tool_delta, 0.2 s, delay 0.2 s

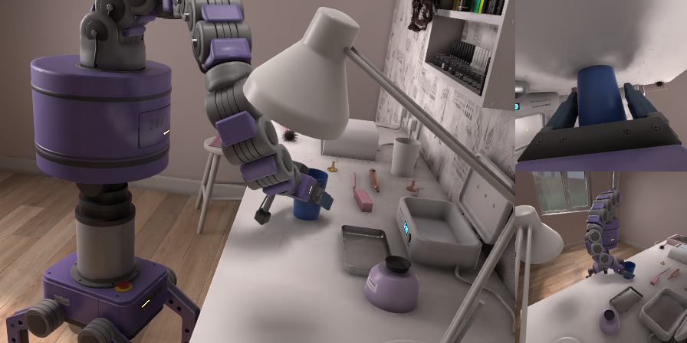R 155 420 1025, 51 52 68, -80 0 60, 81. Base. Camera 463, 3 34 94, 100 -9 0

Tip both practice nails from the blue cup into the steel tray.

R500500500500500500479 B500500500
